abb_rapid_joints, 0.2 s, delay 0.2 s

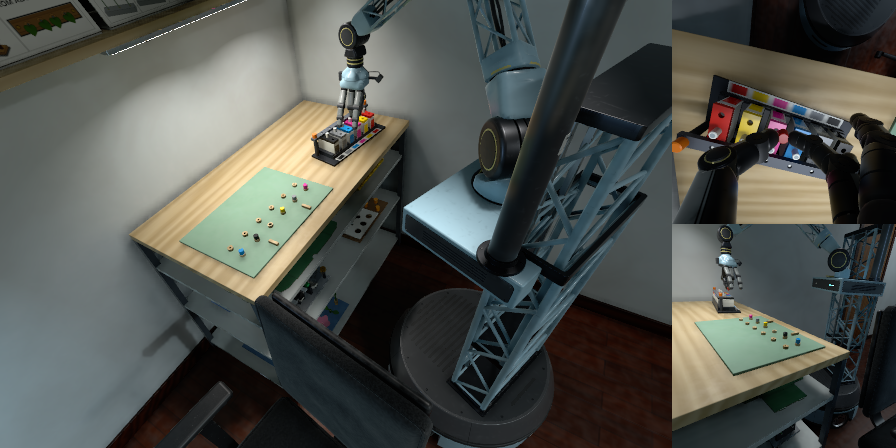R joints 36 45 38 95 -29 53 -107, 748 -105 953, -3 6 -100, -48 88 7, 11, tips 0 -19 175, 30 95 177, 0 15 177, -30 95 176. Torso joints 516. Base. Camera -237 684 1606, 60 -38 -70, -61 -79 -9
MoveAbsJ [36.1,44.8,38.1,95.2,-28.6,52.9,-106.5], vmax, fine, tool0;
g_MoveTo 10.7;
Set_thumb [0.0,-18.9,175.1];
Set_index [30.3,94.7,176.6];
Set_middle [0.0,15.1,177.4];
Set_ring [-30.3,94.9,176.2];
Set_torso [515.9];
Set_base [0.0,0.0,0.0];

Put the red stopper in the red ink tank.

MoveAbsJ [39.7,48.9,37.9,87.4,-30.0,57.0,-112.6], vmax, fine, tool0;
g_MoveTo 0.0;
Set_thumb [0.0,-11.2,172.3];
Set_index [30.3,94.6,176.6];
Set_middle [0.0,3.0,172.5];
Set_ring [-30.3,95.0,176.1];
